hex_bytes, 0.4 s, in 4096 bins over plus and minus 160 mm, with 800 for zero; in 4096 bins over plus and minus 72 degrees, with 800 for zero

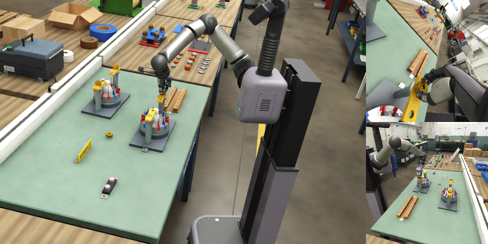R 0 830 1657, 0 100 0, 38 0 92, 22, tips 11 22 104, 20 56 105, 5 57 105, -8 36 47. Base. Camera 1000, 6 51 86, 99 -11 0

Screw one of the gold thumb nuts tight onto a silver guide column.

7F98067FE7FF7FD7CBB927D169D87681A8C883880D8BA846800800800800800800
